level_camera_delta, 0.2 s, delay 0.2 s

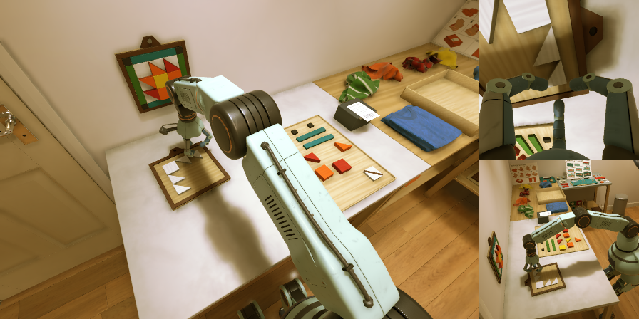R -172 617 575, 0 100 0, 19 0 98, 36, tips 0 -26 132, 22 13 133, -23 13 133. Base. Camera 665, 0 77 64, 100 0 0

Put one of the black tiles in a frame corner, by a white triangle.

R499500500500500500517t500488509i512507510m488507510 B500500500
